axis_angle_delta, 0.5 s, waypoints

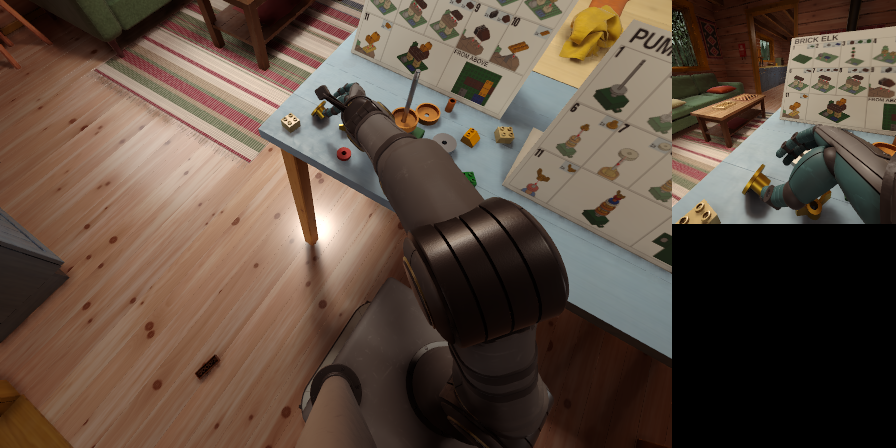R 392 483 838, 0 73 -69, 100 2 2, 38, tips 12 14 105, 20 65 106, 5 65 106. Base. Head 35 66. Camera -12 194 1314, 33 23 -91, 57 -82 0

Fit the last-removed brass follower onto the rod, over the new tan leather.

position: 0.0 0.0 -1.1; rotation: 0.71 0.20 -0.67 4.6; gripper: 3.8; thumb: 0.0 0.0 0.0; index: 0.0 0.0 0.0; middle: 0.0 0.0 0.0
base: 0.0 0.0 0.0
